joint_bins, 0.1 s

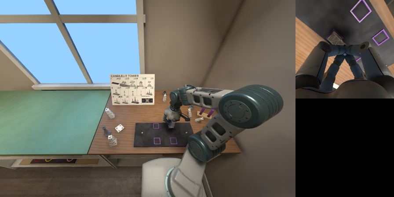R joints 37 -61 -8 140 -1 48 -65, 404 1 126, -1 1 -100, -1 100 1, 2, tips 0 -10 156, 10 0 157, 0 11 156, -10 0 157. Torso joints 579. Base. Head 0 45. Camera 21 163 753, 71 0 -71, 0 -100 0

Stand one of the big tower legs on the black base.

129 127 129 128 128 127 128 0 128 128 128 128 128 128 128 128 128 128 128 128 128 128 128 128 128 128
